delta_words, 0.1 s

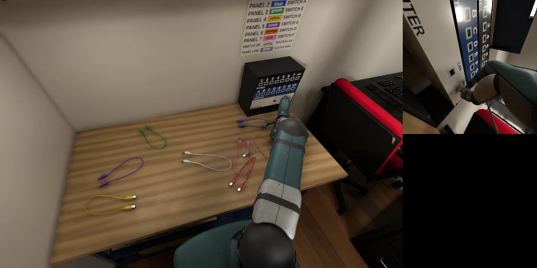R 470 665 829, 51 30 81, -2 -94 35, 1, tips 17 35 124, 16 58 126, 7 45 63. Base. Head -15 49. Camera 1562, 0 75 66, 100 0 0

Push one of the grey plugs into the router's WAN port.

R down 4 away 2 tipnear 1 close 1t502511497i501490497m500500500 B500500500
